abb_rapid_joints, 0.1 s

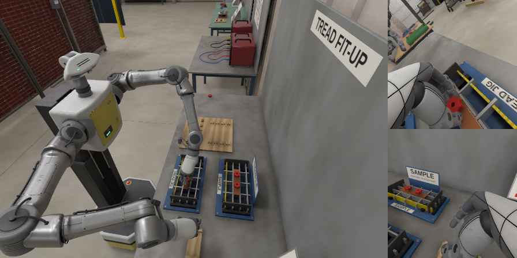R joints 50 90 -59 108 105 -32 26, 628 -401 151, -5 50 -87, 99 10 0, 21, tips 14 25 134, 17 77 136, 7 47 80, -11 43 71. L joints 107 19 -131 86 17 22 76, 564 -143 60, 1 0 -100, 18 98 1, 24, tips 15 -30 134, 26 -70 135, 6 -69 136, -11 -46 61. Torso joints 748. Base. Camera 730 -753 959, -14 74 -66, 99 17 -3
T_ROB_R: MoveAbsJ [50.4,90.3,-58.7,107.6,105.4,-32.5,25.9], vmax, fine, tool0;
T_ROB_R: g_MoveTo 21.0;
T_ROB_R: Set_thumb [14.3,24.6,133.7];
T_ROB_R: Set_index [16.7,76.7,135.7];
T_ROB_R: Set_middle [6.5,47.0,79.6];
T_ROB_R: Set_ring [-10.8,43.4,71.0];
T_ROB_L: MoveAbsJ [107.4,19.3,-130.9,86.1,17.3,22.3,76.3], vmax, fine, tool0;
T_ROB_L: g_MoveTo 23.5;
T_ROB_L: Set_thumb [15.1,-29.8,134.1];
T_ROB_L: Set_index [25.5,-69.9,135.5];
T_ROB_L: Set_middle [6.3,-69.1,135.6];
T_ROB_L: Set_ring [-10.8,-46.0,60.7];
Set_torso [747.9];
Set_base [0.0,0.0,0.0];

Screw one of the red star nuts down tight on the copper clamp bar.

T_ROB_R: MoveAbsJ [50.6,90.4,-58.7,107.7,105.5,-32.6,26.0], vmax, fine, tool0;
T_ROB_R: g_MoveTo 21.4;
T_ROB_R: Set_thumb [14.2,24.6,133.7];
T_ROB_R: Set_index [17.2,76.6,135.6];
T_ROB_R: Set_middle [6.2,47.5,79.5];
T_ROB_R: Set_ring [-10.8,43.3,70.3];
T_ROB_L: MoveAbsJ [104.6,13.6,-131.3,68.3,7.3,50.1,65.0], vmax, fine, tool0;
T_ROB_L: g_MoveTo 8.7;
T_ROB_L: Set_thumb [17.1,-52.6,127.2];
T_ROB_L: Set_index [23.9,-59.1,132.3];
T_ROB_L: Set_middle [6.8,-58.6,131.5];
T_ROB_L: Set_ring [-10.8,-47.2,60.2];
Set_torso [746.6];
Set_base [0.0,0.1,0.0];
